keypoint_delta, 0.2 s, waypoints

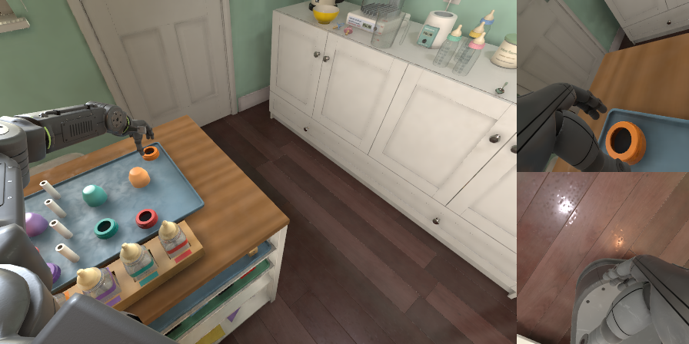R 273 965 -50, -46 56 69, 22 83 -52, 81, tips 13 -10 103, 18 89 104, 3 90 105, -11 90 102, -24 88 86. L -363 549 614, 0 100 0, -4 0 -100, 64, tips 13 -1 105, 20 -78 106, 5 -77 105, -8 -33 56, -18 -32 50. Base. Head 22 48. Camera 1367, 0 74 67, 100 0 0

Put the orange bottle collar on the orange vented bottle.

R500500500t500500500i500500500 L501529500497500496498500505t500500500i500500500r500500500l500500500 B500500500 E501500
